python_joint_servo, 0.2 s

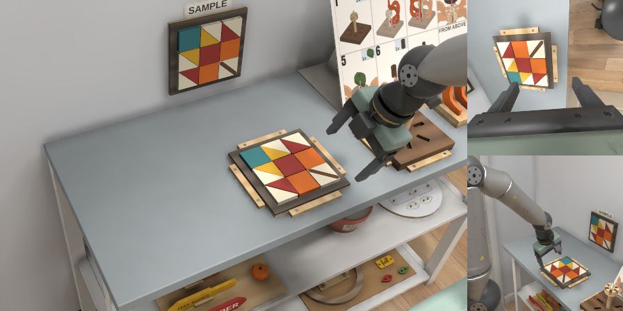R joints 35 -4 48 139 16 26 91, 392 107 149, 30 14 -94, -95 2 -30, 90. Torso joints 461. Camera -87 681 823, 58 -40 -70, -50 -86 8
arm.servo_j([0.612, -0.078, 0.846, 2.423, 0.274, 0.455, 1.582])
arm.gripper.move(0.090)
torso.move(0.461)

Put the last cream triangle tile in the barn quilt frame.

arm.servo_j([0.624, -0.107, 0.864, 2.424, 0.198, 0.482, 1.656])
